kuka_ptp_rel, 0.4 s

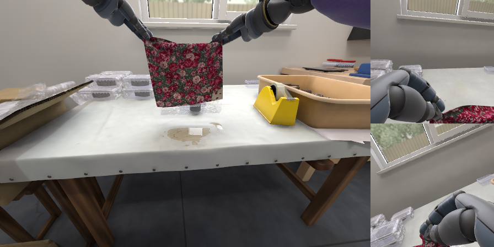R joints 77 38 -56 93 38 -48 107, 715 -150 1020, 43 78 -45, 87 -49 -1, 0, tips 18 40 106, 26 42 107, 7 42 107. L joints 124 21 -122 73 102 -22 77, 721 58 1031, 10 -68 -72, -99 -14 -1, 0, tips 16 -36 107, 26 -41 107, 7 -41 107. Torso joints 246. Head -6 27. Camera 263 -9 989, 88 -9 -47, -10 -100 0

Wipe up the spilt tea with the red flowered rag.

R: PTP_REL {A1 -0.45, A2 0.47, A3 0.11, A4 0.66, A5 -0.21, A6 0.05, A7 0.25}
L: PTP_REL {A1 0.24, A2 -0.14, A3 -0.65, A4 0.58, A5 -0.77, A6 0.57, A7 1.27}
